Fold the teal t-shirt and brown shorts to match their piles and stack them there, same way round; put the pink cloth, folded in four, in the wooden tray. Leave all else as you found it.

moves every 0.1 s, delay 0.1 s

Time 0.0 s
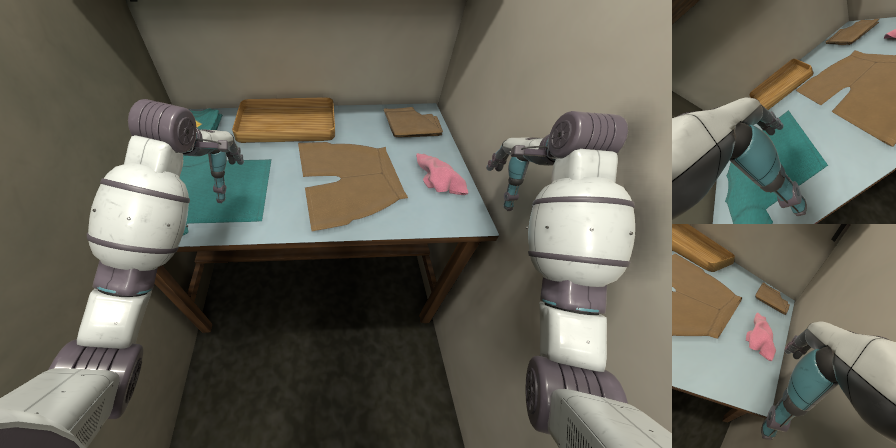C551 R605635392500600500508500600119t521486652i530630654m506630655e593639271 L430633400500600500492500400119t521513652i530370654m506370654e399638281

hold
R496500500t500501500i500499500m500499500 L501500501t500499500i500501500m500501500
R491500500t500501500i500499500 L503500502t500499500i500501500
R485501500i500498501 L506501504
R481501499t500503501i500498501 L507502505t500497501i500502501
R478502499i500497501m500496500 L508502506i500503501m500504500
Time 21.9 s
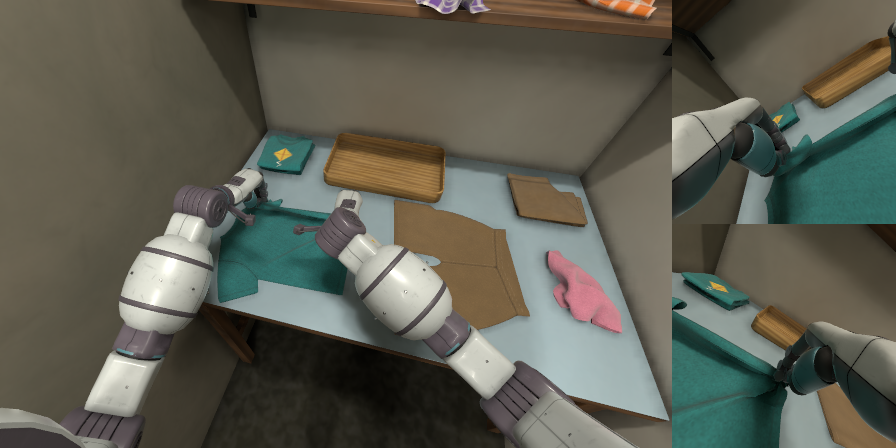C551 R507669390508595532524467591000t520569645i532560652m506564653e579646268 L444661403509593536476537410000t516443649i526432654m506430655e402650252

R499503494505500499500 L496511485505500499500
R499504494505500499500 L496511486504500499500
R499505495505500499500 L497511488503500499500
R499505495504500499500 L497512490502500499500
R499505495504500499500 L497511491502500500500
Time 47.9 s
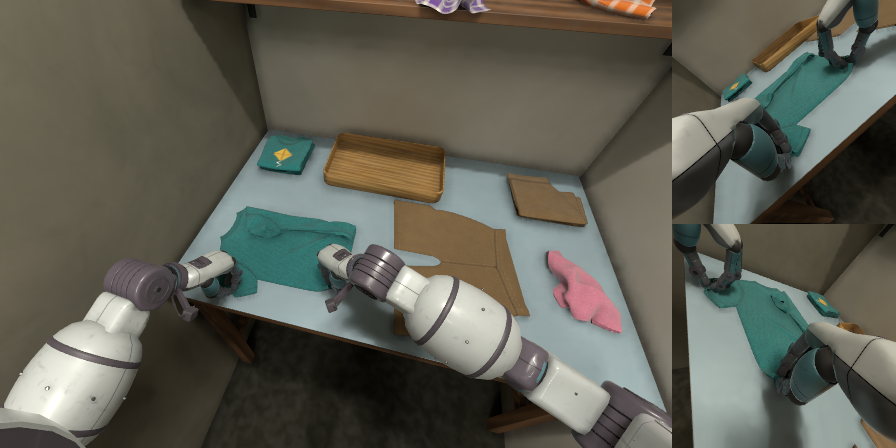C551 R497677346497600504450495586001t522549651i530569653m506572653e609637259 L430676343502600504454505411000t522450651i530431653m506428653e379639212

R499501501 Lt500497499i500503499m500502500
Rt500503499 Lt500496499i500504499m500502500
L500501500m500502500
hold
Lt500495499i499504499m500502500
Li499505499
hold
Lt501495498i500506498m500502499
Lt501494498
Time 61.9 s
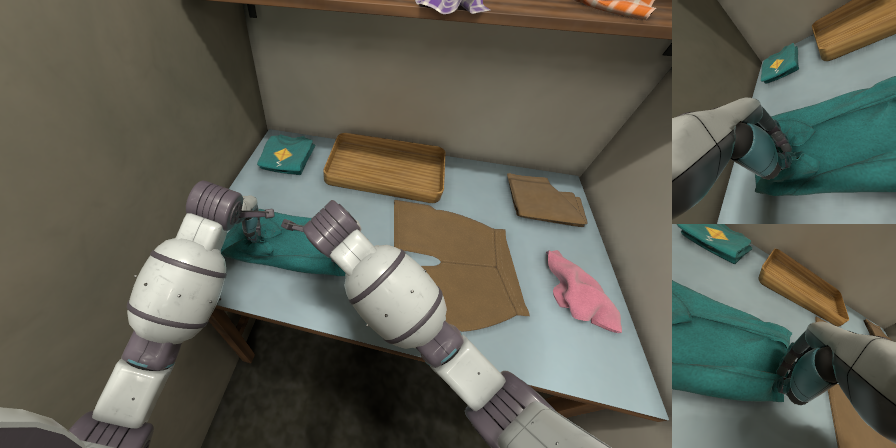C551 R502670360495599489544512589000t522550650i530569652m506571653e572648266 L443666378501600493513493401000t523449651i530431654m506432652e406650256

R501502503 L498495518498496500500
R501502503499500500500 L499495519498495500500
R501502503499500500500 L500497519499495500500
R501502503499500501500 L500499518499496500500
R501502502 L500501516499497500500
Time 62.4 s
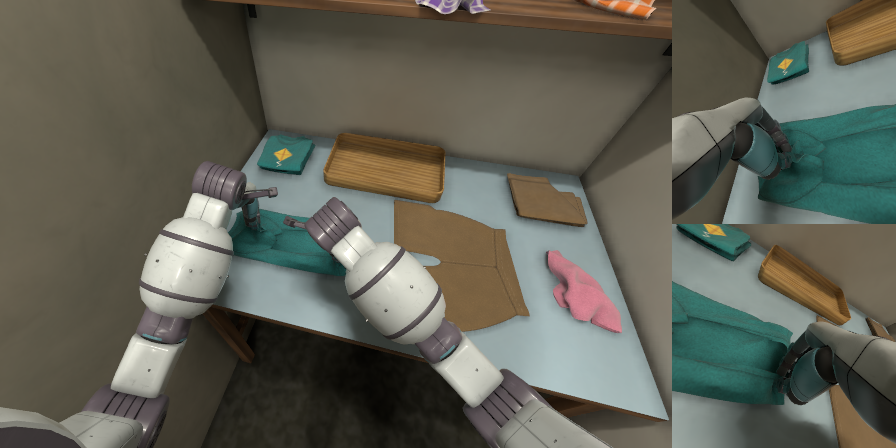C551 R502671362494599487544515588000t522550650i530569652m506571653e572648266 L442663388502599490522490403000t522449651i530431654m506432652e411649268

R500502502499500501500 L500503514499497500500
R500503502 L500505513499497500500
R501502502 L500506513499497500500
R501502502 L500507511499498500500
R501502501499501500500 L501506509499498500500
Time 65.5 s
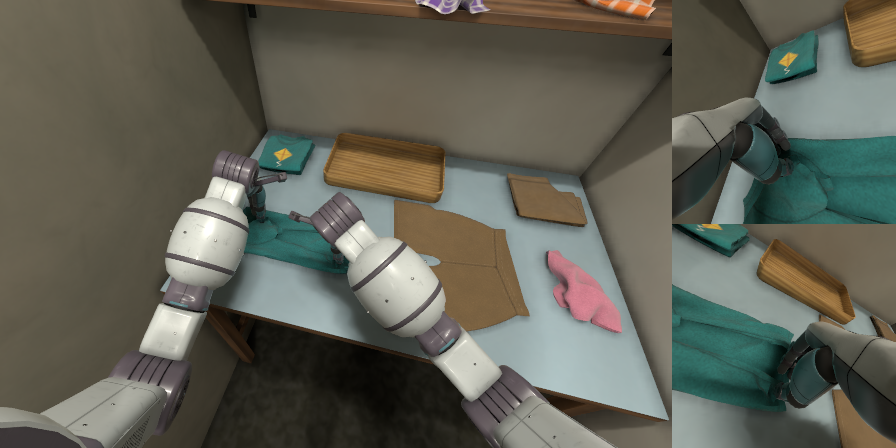C551 R504673365492599485545517588019t521538653i530578654m506578655e571648268 L443671402504599487529486405019t521462653i530422655m506422654e418646278

R505493509504497498500t500498500i500501500m500501500 L501494503503501500500t500501500i500499500m500499500
R505491510505495498500t500497500i500503500m500503500 L501490504504502501500t500504500i500496500m500496500
R504489509505492499500m500501500 L500489503504502502500t500502500i500499500m500499500
R503487508504489499500t500498500i500502500m500502500 L499487502504504501500t500504500i500497500m500497500
R502485508503488500500e517491509 L499487500503505500500t500501500i500499500m500499500
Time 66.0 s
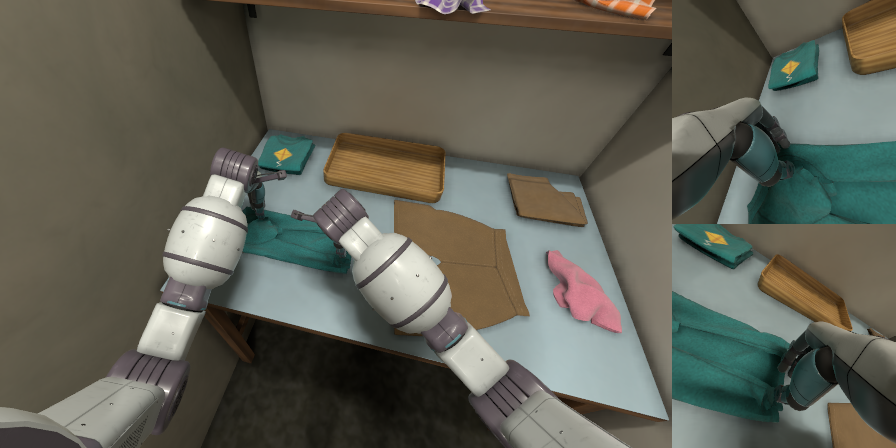C551 R506670369496599491538510592025t521535653i530581654m506581655e575646270 L443667404502600491527491404026t521465653i530419655m506418654e417646278

R501484508502486500500t500498500i500502500m500502500 L497486498503506500500t500502500i500497500m500498500
R500484507502485500500 L496486497502507501500
R499484506502485500500t500498500 L495486494502508500500t500502500m500498500
R498484505503485500500i500501500m500501500 L495485493502508500500
R497484505503486500500i500501500m500501500 L494487491501507500500
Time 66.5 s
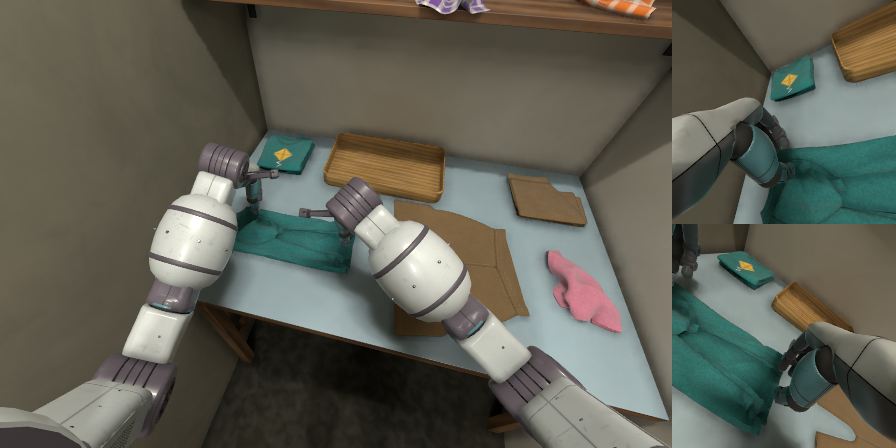C551 R506660374499600495510505599030t521533653i530583654m506583655e585640275 L441659402501600497514497401031t521468653i530416655m506416654e409645275

R496486504502487500500t500498500i500501500m500502500 L494487490501506500500i500499500
R495487503502488501500i500501500 L494489489502506500500
R495489503502489501500i500501500 L493491489501506500500t501501500
R495490502501491500500 L495492489501505499500
R495493501501493500500 L496493492501503499500
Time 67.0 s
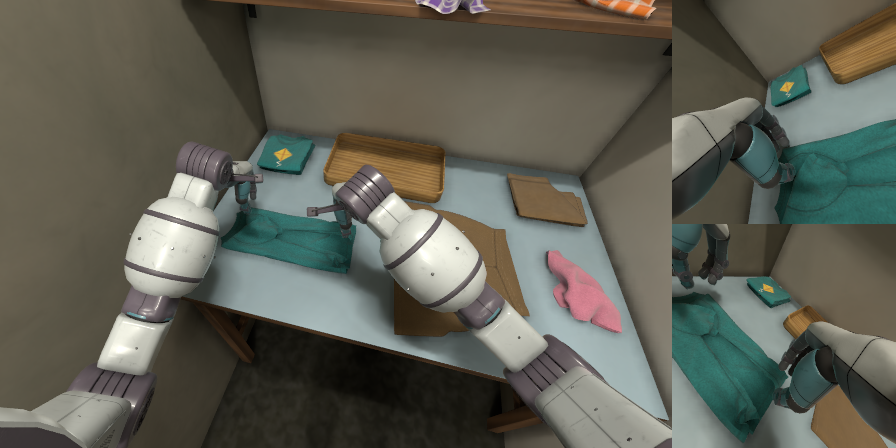C551 R504653376500600500487500599034t521531653i530585654m506585655e589637279 L438653397500600500503500400033t521469653i530415655m506415654e403644271

R497496501501496500500 L497497495500502500500
hold
hold
hold
R495500503499498500500 L499501498
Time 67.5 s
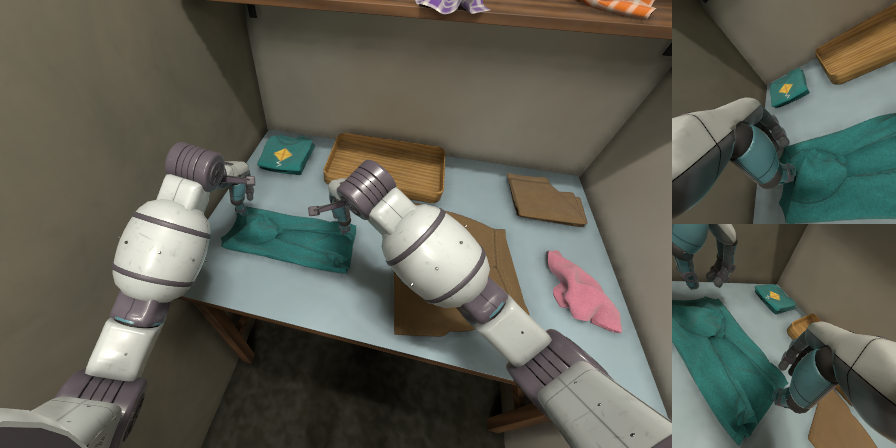C551 R503652376500600501482499598034t521531653i530585654m506585655e590636279 L437652395500600500500500400034t522469653i530415655m506415654e401644270

R490500506499495500500 L497501496500499500500
R485500509500493500500 L495501495
R483501511500492500500t501500500 L494502494
R480501512500491500500e493493515 L494502493500499500500
R478501514500489501500 L493503493i500501500
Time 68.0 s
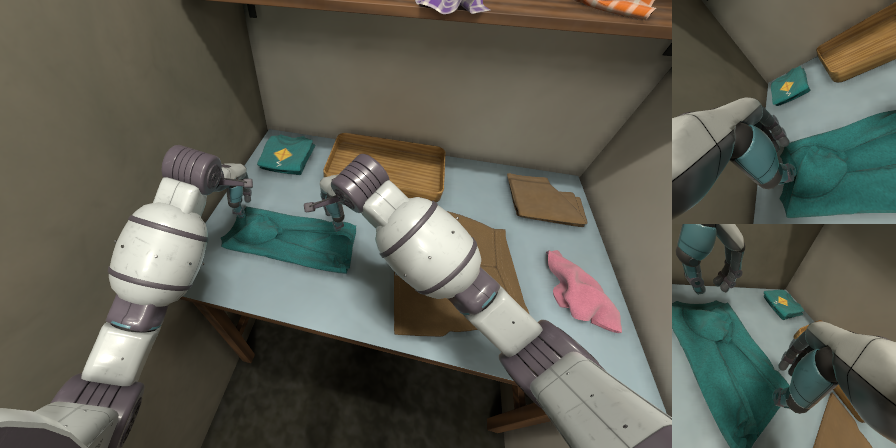C551 R496652381501600500472500596034t521531653i530585654m506585655e586633286 L435652392500600500501500400034t522469653i530415655m506415654e400645267

R476502514500488501500 L493504492500499500500
R474501515501488501500t500501500i500499500m500499500 L492504491
R471502515501487500500t500503500i500498500m500498500 L492504491501499500500
R470503516500486500500t500500501i500499500m500499500 L492506492
R470504516500486501500 L492507492500499500500t500499500
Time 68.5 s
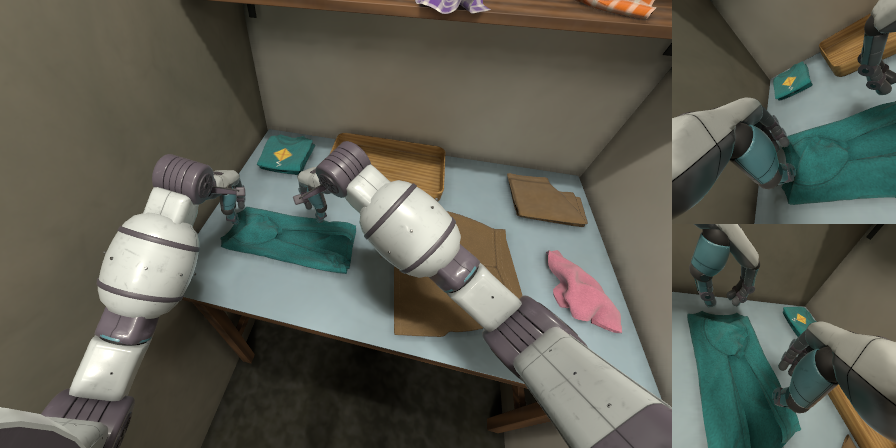C551 R482653389501600500451500587031t522532653i530584654m506584655e578628295 L431654388500600501503501400033t522469653i530416655m506415654e397645261

R468504515500486501500t500499500 L493507492500499500500
R467504514500485501500 L493507492500499500500
R467504513500485501500 L493507493500499500500m500501500
R466505512501487500500 L493508494500498500500
R464506512501489500500 L494510495
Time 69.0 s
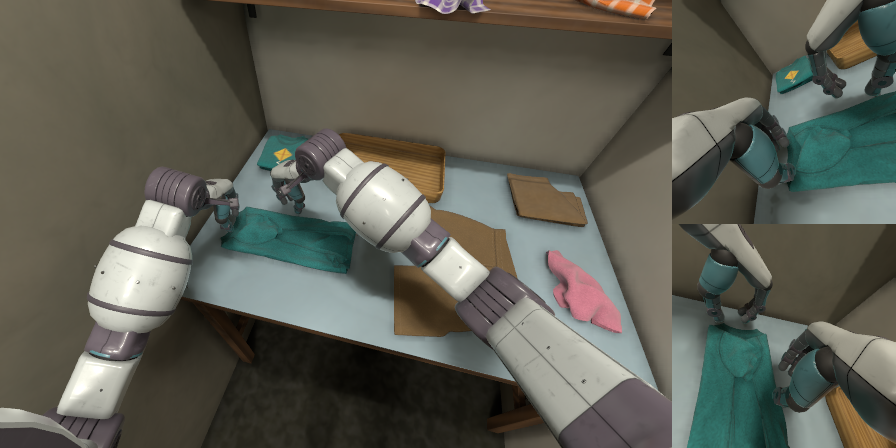C551 R465655396500600500429501571032t522532653i530584655m506584655e566622306 L427658384500600501505501400032t522468653i530416655m506416654e396646255

R463507511500491501500 L494510495501499500500
R463507511500492501500 L494511495501499500500
R464510510500493501500 L495512495501498500500
R466510510501493500500e474482514 L495511497
R470512508501493500500e481478516 L496512497501499500500
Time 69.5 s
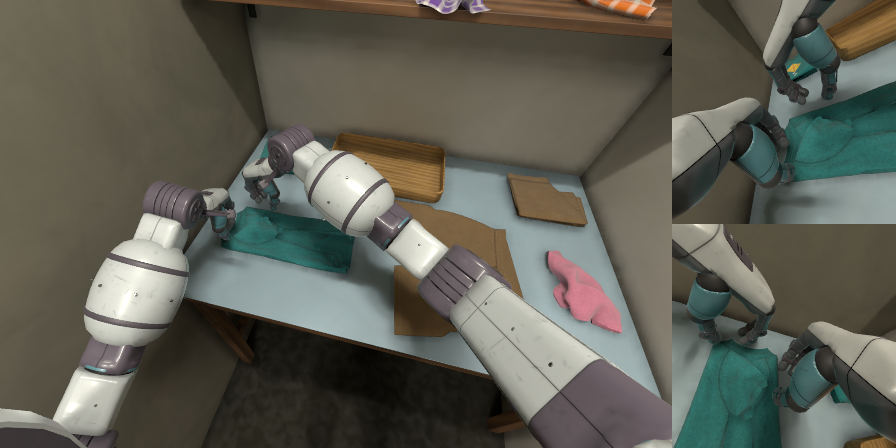C551 R446660402500600499419501558032t522532653i530584655m506584655e549615313 L424664382500600503508503400032t522468653i530416655m506416654e396647249

R474511508501494501500e484478515 L498511498501499500500
R479513505500495501500e485482512 L500511498
R484513504500496501500e488484510 L500509500
R488515503500497501500e491487508 L499508500
R491517503e493489506 L500508500
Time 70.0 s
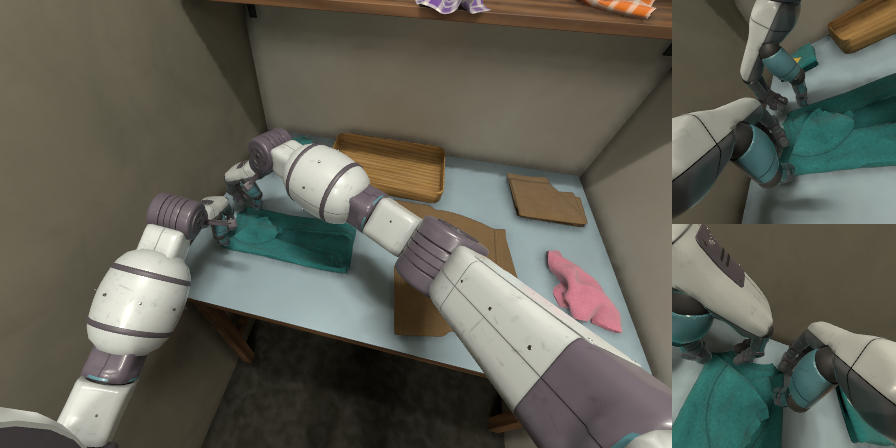C551 R434666406500600500414500551032t522532653i530584655m506584655e542606319 L423669381500600504509504400032t522468653i530416655m506416654e396648247

R494517502e495491505 L500507500
R496513502e496492505 L500504500
R498508500e498495503 L500502500
hold
R500499500
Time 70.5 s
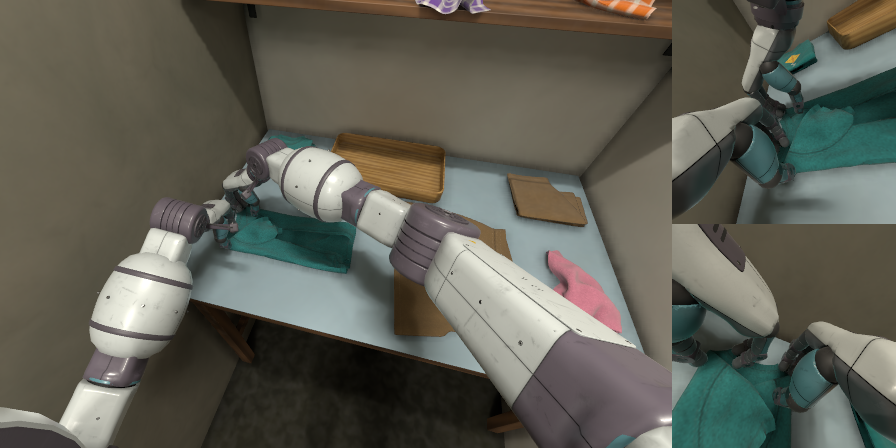C551 R431673407500600500413500550032t522532653i530584655m506584655e539601322 L423672381500600503509503400032t522468653i530416655m506416654e397649246

hold
hold
hold
hold
R500501500 L500502500
R500503500e500496503 L500503500
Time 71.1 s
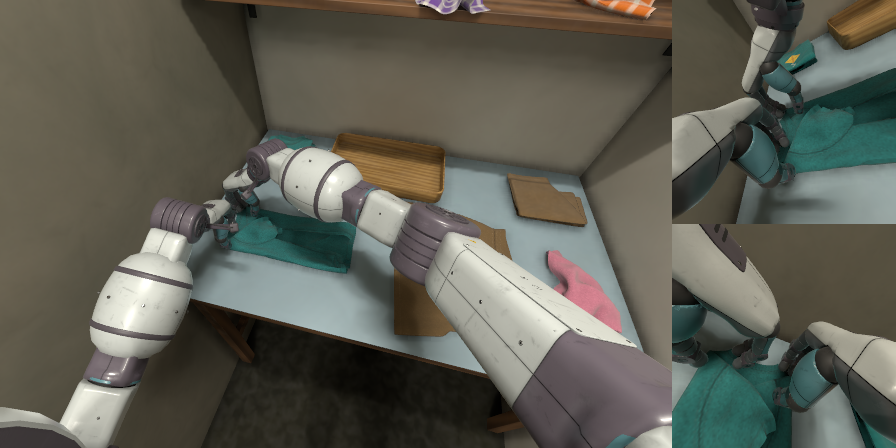C551 R431673407500600500413500550032t522532653i530584655m506584655e539601322 L423672381500600504509504400032t522468653i530416655m506416654e397649246

R499505500e500494504 L501505500
R500505501e500494504 L501505501
R500507500e499496502 L501506501
R501506501e499496502 L501506501
R500504500e499495503 L501505501
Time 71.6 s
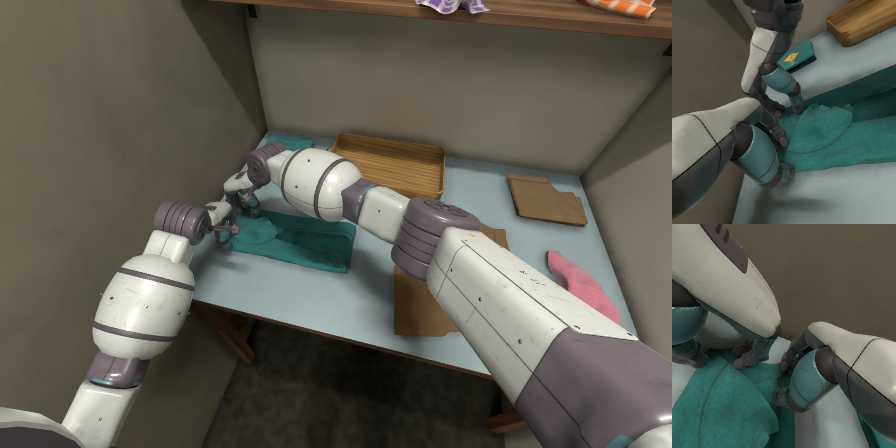C551 R431676407500600500413500550032t522532653i530584655m506584655e539598323 L423675382500600504509504400032t522468653i530416655m506416654e397649246

R500504500e500496503 L501504501
Rt500501500
L500502500
Rt500501500
hold
Rt500501500i500499500m500498500 Lt500499500i500502500m500501500
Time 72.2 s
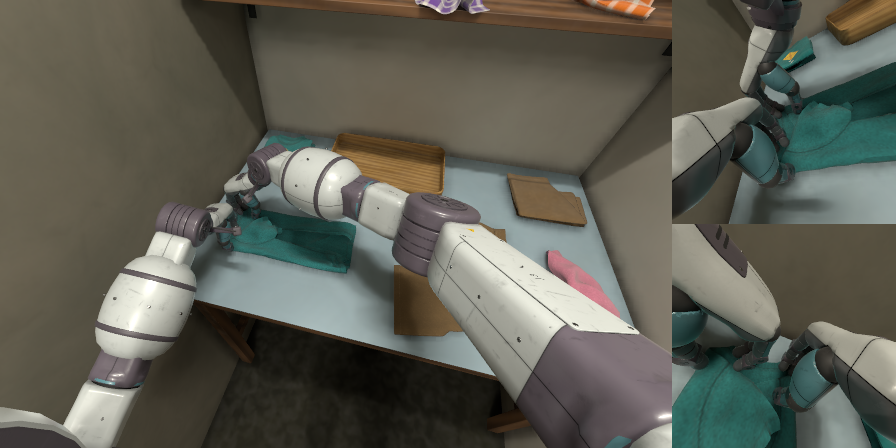C551 R431677407500600500413500550031t522532653i530584654m506584655e538597324 L423676382500600503509503400031t521467653i530416655m506416654e398649246

R501503500t500503500i500498500 L500501501t500498500
Rt501510498i500494499m500496499e503496502 L500501502t501491498i500506498m500503499
R502503499t501516496i500490497m500495498 L500501503t501484496i500510497m500505498
R502503500t502518496i500489497m500494498 L500501503t501484496i500510497m500506498
R502502499500500500500t501512497 L500500503
L500499503t501494499i500504500m500503500
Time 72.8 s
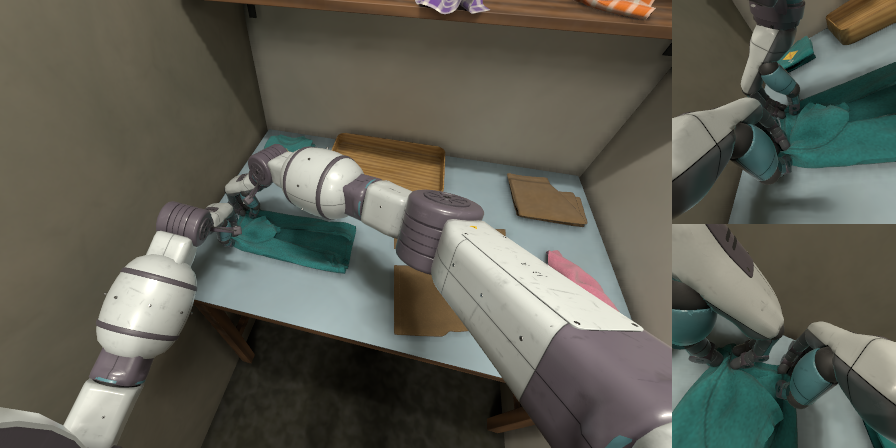C551 R432677406500600500413500550007t523547650i530572652m506577653e540596325 L423676383500600503509503400007t522452649i530426652m506422652e398649246

R502500499t500505499i500497500m500497500 L499500502i500504499m500502500
Rt500505499i500497500 L499500502t500496499i500504499m500503500
R502501500t500505499i500496500m500496500 Lt500495499i500505499m500503500
R502501499t501506499i500495499m500496500 L500500502i500505499m500503500
R503501499m500496499 L500501502t500495499i500506499m500503500
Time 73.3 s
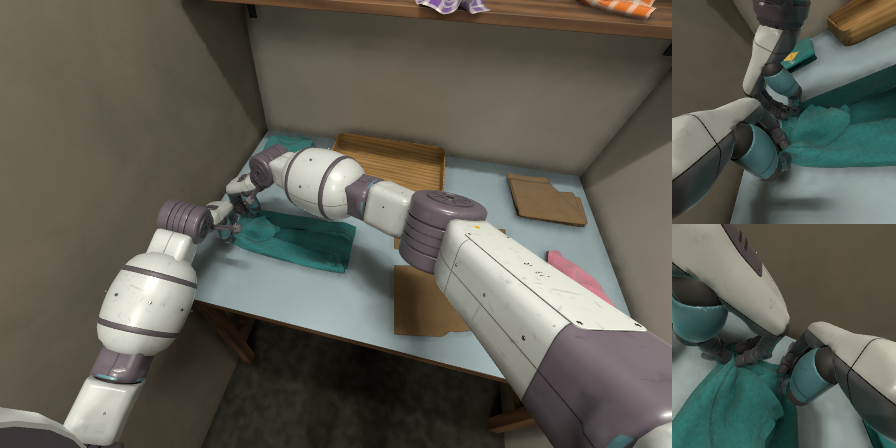C551 R433677406500600500413500550002t522550650i530571653m506574653e541596325 L423676384500600504509504400003t523450650i530428652m506425653e398649247

R503501499t501507498i499494498m501496499 L500501502t500494498i500507498m500503499
R502501499m501496499 L500501502t500493498m500503499
R501501499t501507498i499493498 L500500502
R502501499 L500500502
Rt501508498m500497499 L500501502t501492498m501503500
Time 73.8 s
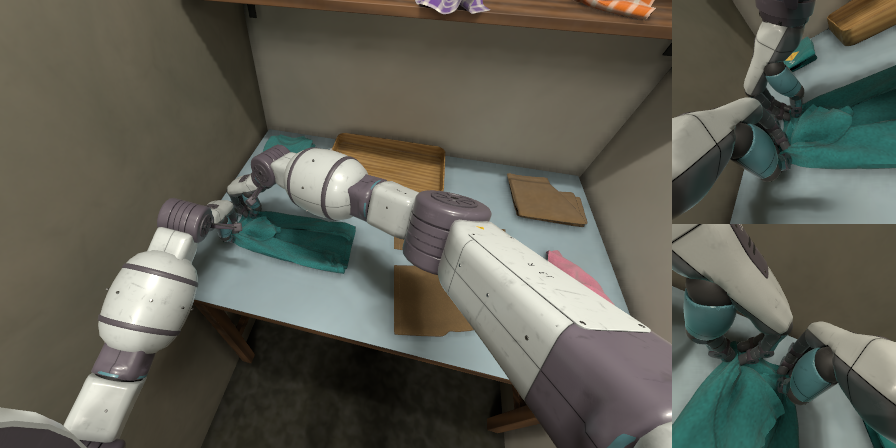C551 R433677405500600500413500550000t522550650i529571653m506572653e543597325 L423676385500600504509504400002t523451650i530429653m505427653e398649248

Ri500493498
Ri500492498m500496499 L500500501i499507498
Rt501509497 Lt501491497i499508498m500503499
Rm500496499
Ri500491497m500496499 Lm500503499
Rt501510497 Lt501490497i500508498m500503499
Rm500496499
Li500509498m500503499
Rt501511496m500496498 Lt501489496i500509497m500504499
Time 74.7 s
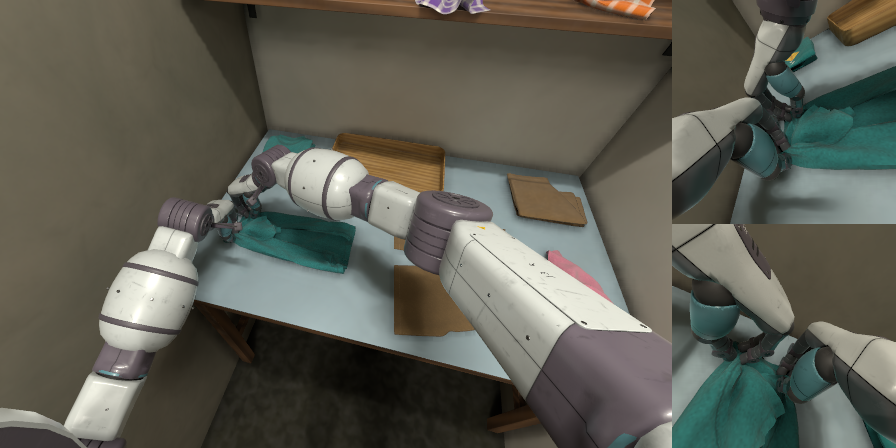C551 R434677405500600500413500550000t522551651i530570654m506570653e543597325 L423676385500600504509504400001t522451651i530430654m506430653e398649249

Ri500490497m500495498
Lt501488496i499509497m500504499
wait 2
R501499500 L500498500i500510497
R502497500500500501500 L501496499500500501500t501487496
R503493501 L502493498m500504498
R504491501501500502500 L503491497501500502500i500510496
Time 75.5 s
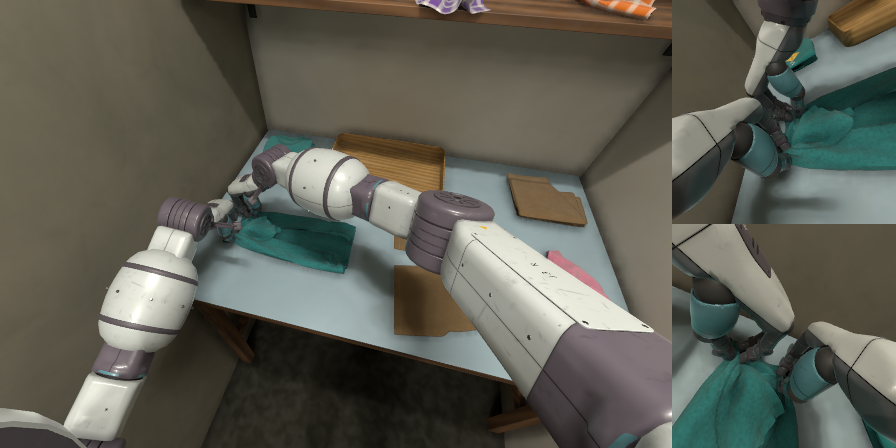C551 R434676405499600500413499550000t522551651i531569654m506569653e545597325 L423675385499600504509504400000t522451652i530430654m506431654e398649248

R504489501 L503489497t501486495m500505498
R504490500500500502500 L503489496500500502500i499511496
R503488501500500502500 L503488497500499502500
R504489501500500502500 L503488497500500502500
R503490500500500502500 L503490497500500502500i500511496
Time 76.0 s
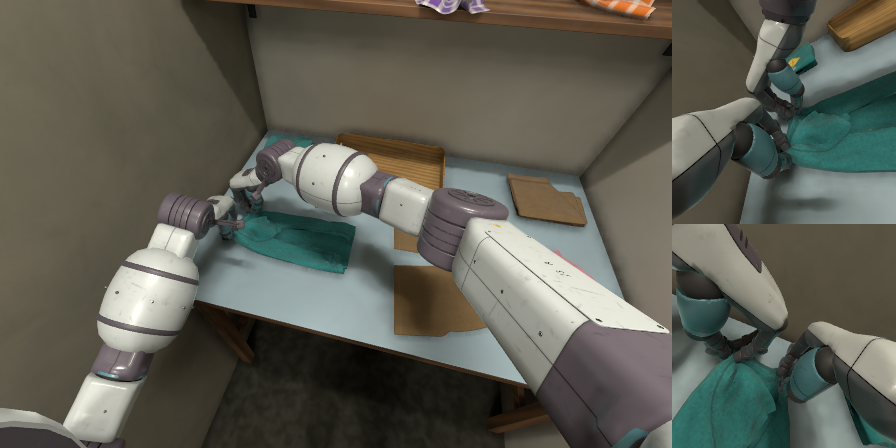C551 R436670406496600501413496550000t522551651i531569654m506568653e551596325 L425669383496600505509505401000t522451652i529430654m506433653e398649249

R503491500 L502491497500500502500
R502492500500500501500 L502492497
R502494501500500501500 L502494498500500501500
R501498501500500501500 L501497499
hold
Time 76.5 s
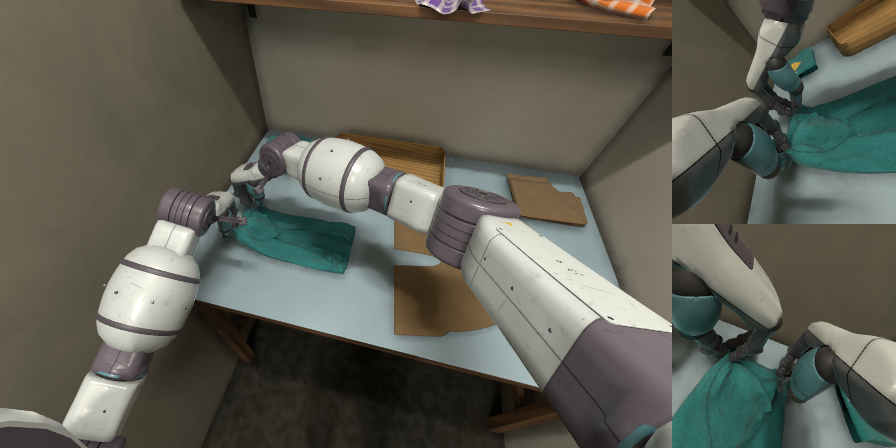C551 R437666406494600502413494550000t522551651i531569654m506568653e553595326 L426665382493600505509506401000t522450652i530430654m506434652e398649249

R500500500
hold
hold
R502498499t502514495i499489496m500496499 L502498500500500501500t502484494i499513495m500503499
R503495499501500501500t502516494i499488495m500495498e508497502 L504494500t502482493i499514495
R505492499501500502500t502517494i499487495e511496501 L506492499500500502500t502481493
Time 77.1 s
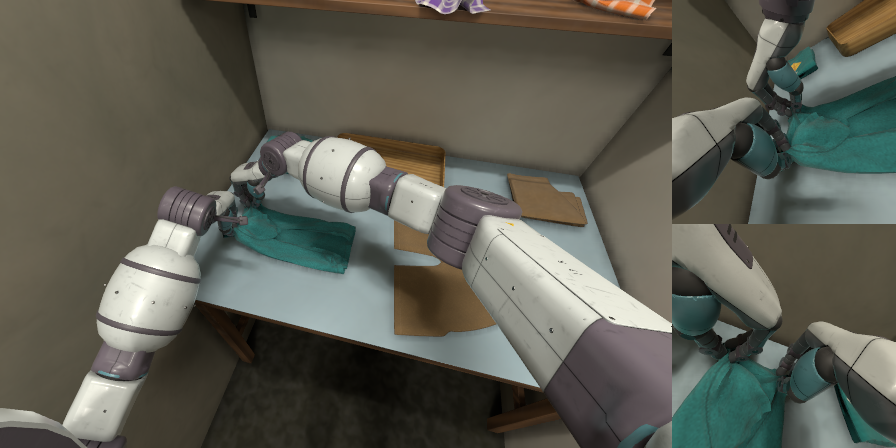C551 R438665406493600502413493550000t522551651i531569654m506568653e554595326 L426664382493600505509506401000t522450652i530430654m506434652e398649250

R506492498500500502500e511498500 L506491499i500515495m501503499
R506491498500500502500t502517493m501495498 L507490499501500502500t502481493i500516494
R507492497500500502500t502517493i499486494 L508490499500500502500m501504499
R507490497501500503500 L509489499500500502500t502480492m500504498
R509489498501500503500 L510488499501500502500
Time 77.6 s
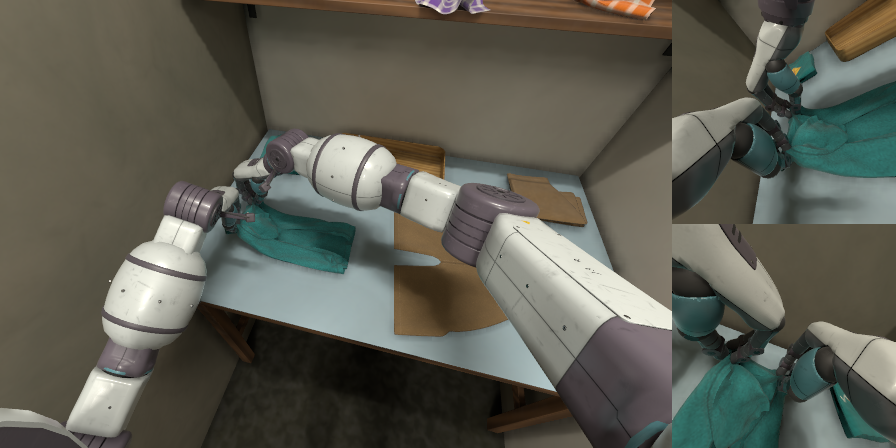C551 R441660405489599503414489550000t522551651i531569654m506567653e562594326 L430658381489599506509507401000t522450652i530430655m506435653e400649253

R510490497500500503500 L512489498501500503500m500504498
R511490497500500503500 L512489497500500503500e502499507
R511490497500500503500 L513488497500500503500e502499508
R512490497500500503500 L514489497500500503500
R514491496501500503500 L516490496500500503500
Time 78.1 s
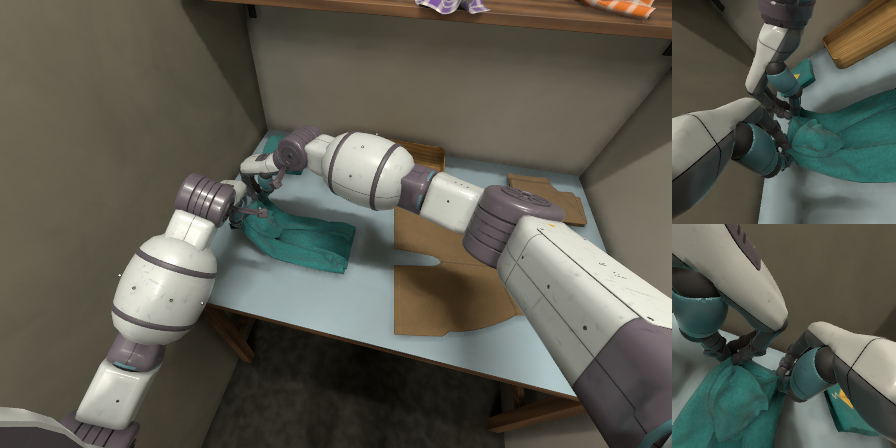C551 R445655404484599504415484550000t522551651i531569654m506567653e569594324 L435653380485599508508509401000t522450652i530430655m506435653e401649256

R516490496501500503500 L518489496501500503500
R517491495500500503500 L519489495501500503500
R518492496500500503500 L520490495500500503500
R518493496501499503500 L521491495500500503500
R519495496501499503500e523499493 L522493495501500504500
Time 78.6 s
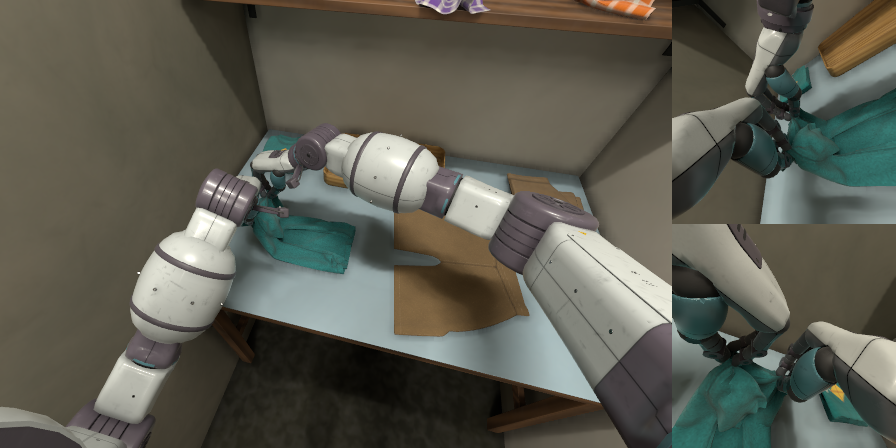C551 R455650401479598506416478549000t522551651i531569654m506567653e583596321 L446647378479597509508511401000t522450652i530430655m506435653e408650260

R520497495500500504500 L522496494501500504500
R521497495500500504500 L523497494500500504500
R521498494501500503500 L524497494500501503500
R521498494501500503500 L524497494501501503500
R521499494500500504500 L524498494501500504500
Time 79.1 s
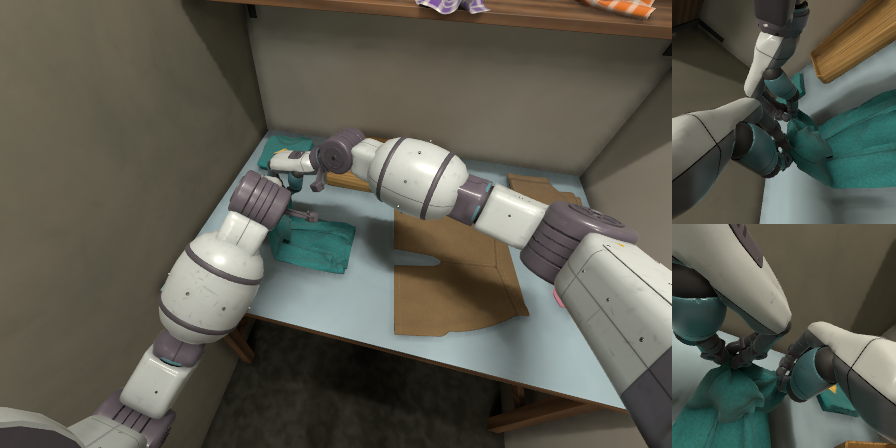C551 R465648398473596508417472549000t522551651i531569654m506567653e595597315 L457644375473596511507513401000t522450652i530430655m506435653e414651263

R522500495500500504500 L524499494501500504500
R522501495501500504500 L524501494501500504500
R521502495501500504500 L524502494500500504500e513502505
R521504495500500503500 L524504494500500504500e512501505
R521506495500500503500 L524505494501500503500e513502503
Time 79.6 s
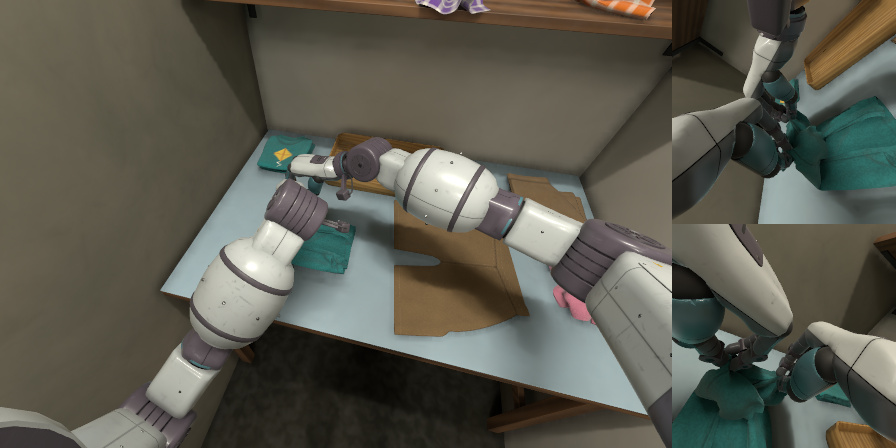C551 R476648395466594510419466548000t522551651i531569654m506567653e606599307 L470644371466593512506515401000t522450652i530430655m506435653e422652265

R520508495501500504500 L523508494501500503500e513503500
R521509496501500504500 L522509494501500503500
R520507496501499504500 L522509495501500504500
R518508496500499503500 L521510495
R517511495500500503500e511505488 L519511495500500503500
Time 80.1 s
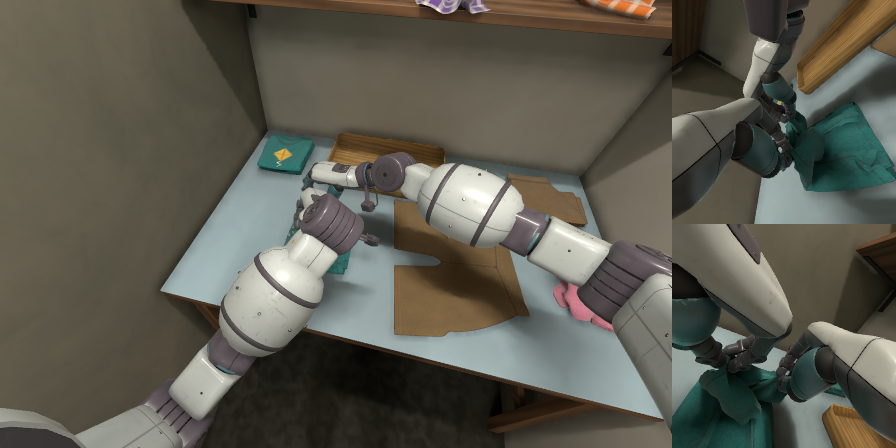C551 R487652393460591511421460547000t522551651i531569654m506567653e613603299 L482648368460591514505517402000t522450652i530430655m506435653e429653265

R517510496 L518511495501500503500
R516511496501500502500 L518512495501500503500
R515511496500500503500 L516513495
R514511496500500503500 L515513496500500502500
R512511497 L514513496501500502500
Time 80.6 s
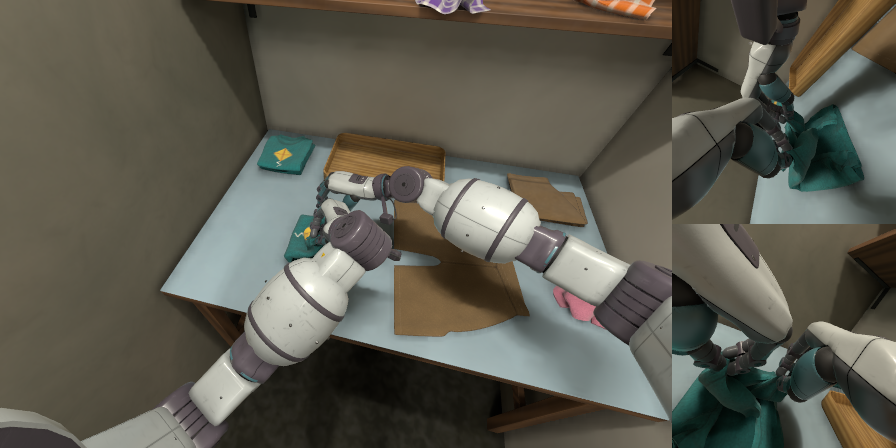C551 R495657390456589512424456547000t522551651i531569654m506567653e618607292 L491655365456589515504519402000t522450652i530430655m506435653e435655263

R512512497501500501500 L514513496501501502500e505500499
R512512498501500502500 L512513497e504500499
R511511498500500502500 L511512497500500502500e505501499
R509511497500500502500 L510512497500500502500
R508510498 L510511498
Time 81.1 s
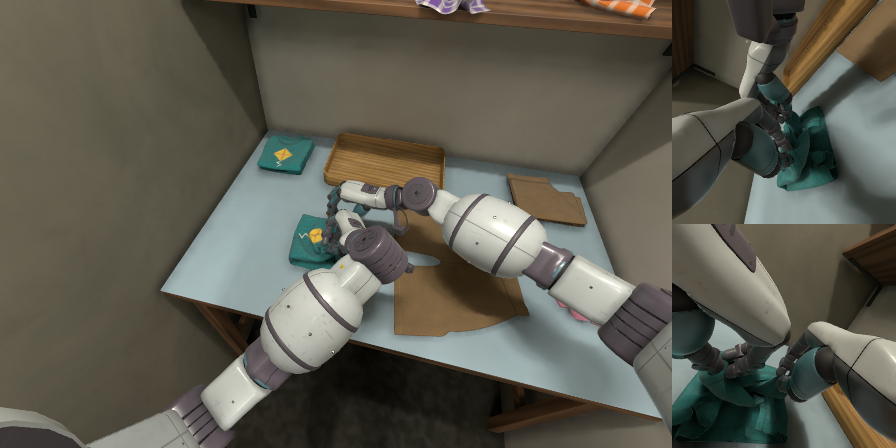C551 R501663389453587512425453547000t522551651i531569654m506567653e619612286 L497661364452587516503520402000t522450652i530430655m506435653e438655262

R508509498500500501500 L509510498501500501500
R507508499500500501500 L507509498
R506509498500500501500 L506509498500500501500
R504507499501500501500 L506508498
R504506499 L505506499500500501500
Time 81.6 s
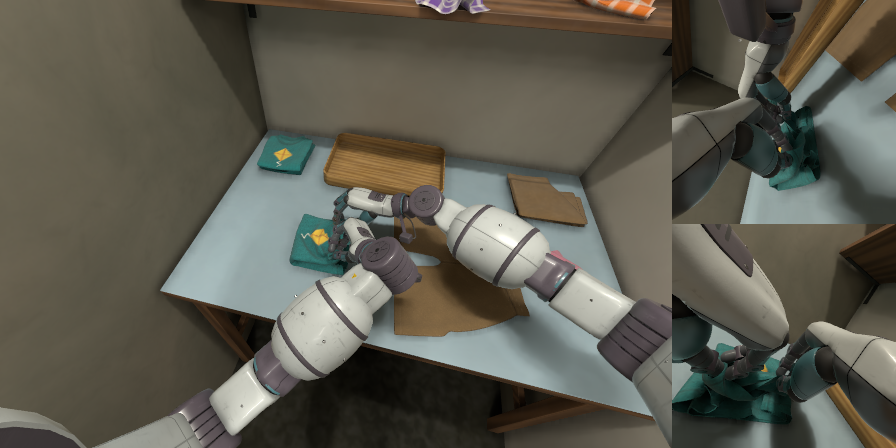C551 R505668388451586513426451546000t522551651i531569654m506567653e618616282 L502666363451585516503520402000t522450652i530430655m506435653e440655261

R502504499500500501500 L503504499
hold
hold
hold
hold
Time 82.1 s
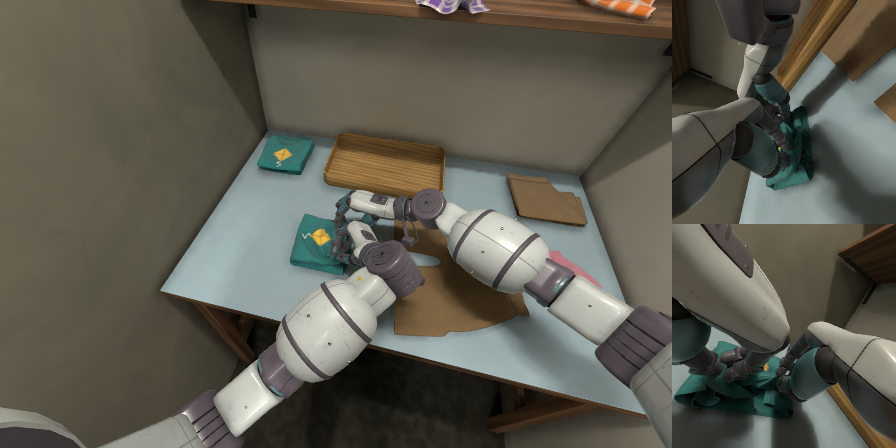C551 R505669388450586513427450546000t522551651i531569654m506567653e618617281 L503668362450585516503521402000t522450652i530430655m506435653e441656261

R501500500500500499500t502515494i499488495 L500501500t502483493i499515494
Rt501506498i499494498m500499499 L500501499t501491497i499509497m500499500
R501500501500500499500t500496501i499501500m500504501 Lt500503500i500500499m500494501
R501500500t499493502i499503501m499505501 L499501499500500499500t499505502i500499500m500494502
R502499501499500498500t500490502i500506501m499507501 L499501499t500509502i500495500m500491502
Ri500504500m500503500 Lt500507501i500497500m500496501
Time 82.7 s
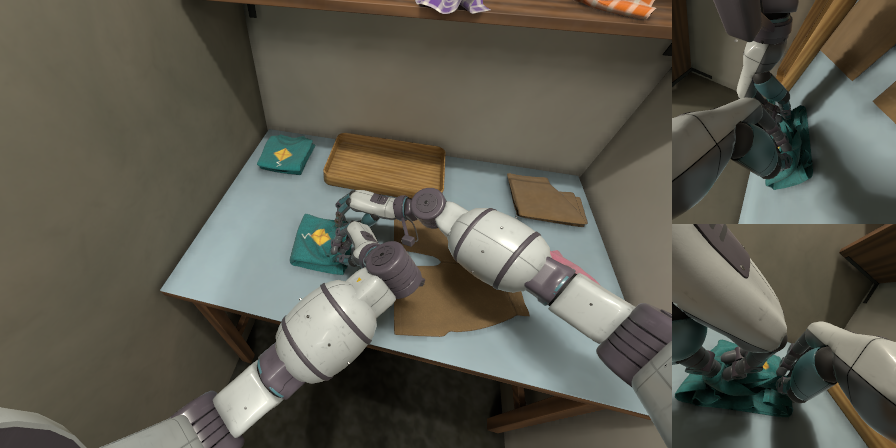C551 R506669388451586513426451546004t521547653i530571654m506571654e619616282 L502668362451586516503521402003t521453653i530429655m506430654e441656260

R501500500500500499500t500494500i500505500m500504500 L500500499500500499500t500506500i500495500m500495500
R501502499500500499500t500499500i500501500m500501500 L500501499t500500499i500501500m500501500
R501500500500500499500t500497500i500503500m500504500 L500501499t500502500i500497500m500497500
R501499501500500498500t500499500i500501500m500502500 L500501499t500501500i500499500m500499500
Rt500496500i500505500m500505500 L500501498499500499500t500505500i500495500m500495500
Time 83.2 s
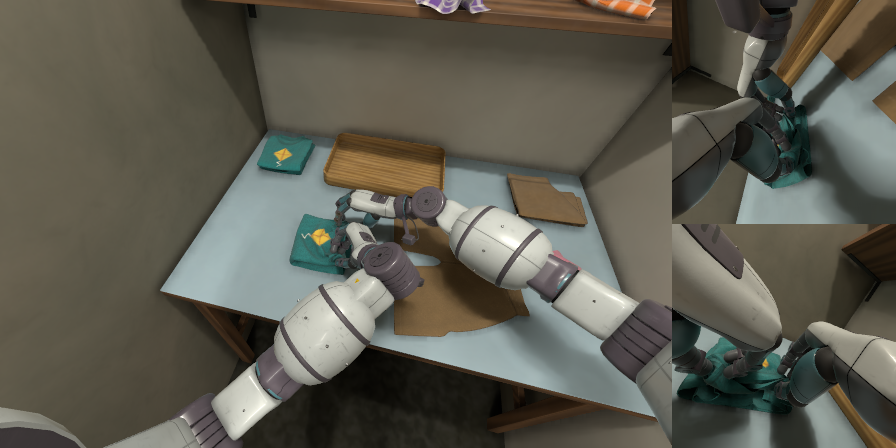C551 R507669388454588512425454546016t521540653i530576655m506576654e620614283 L502668362452586516503521402014t521459653i530425655m506425655e440656260

R501499500499500499500t500499500i500501500m500501500 Lt500501500i500499500m500499500
R501500500499500499500t500496500i500504500m500504500 L500500499t500504500i500496500m500496500
Rt500496500i500503500m500503500 L500501499t500504500i500496500m500495500
R500501500500500499500
R500500500i500502500
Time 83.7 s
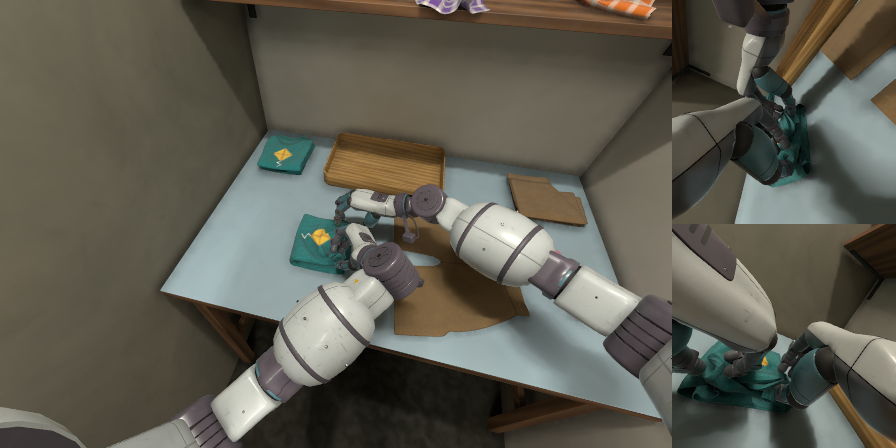C551 R507669388456589512424456547026t521535653i530581655m506581654e620613284 L502669361452587516504520402025t521464653i530420655m506419654e440656259

Li500499500
L500500500500500499500
hold
hold
R499499500500500498500 L499499500500500499500
